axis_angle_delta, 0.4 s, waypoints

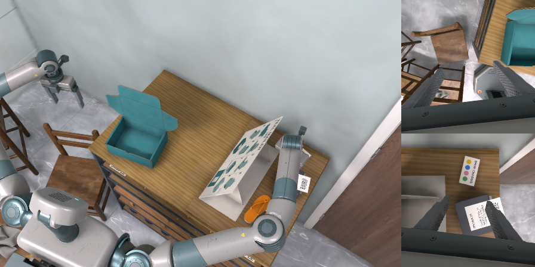R 721 -601 175, 33 -12 -94, -34 -94 0, 79. L 558 383 266, 0 0 -100, 19 -98 0, 110. Base. Camera -100 -523 1544, 49 21 -85, 39 -92 0

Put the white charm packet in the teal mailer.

right position: 10.7 -3.5 -9.9; rotation: -0.32 -0.81 -0.49 10.9
left position: 0.0 0.0 0.0
base: 0.0 0.0 0.0
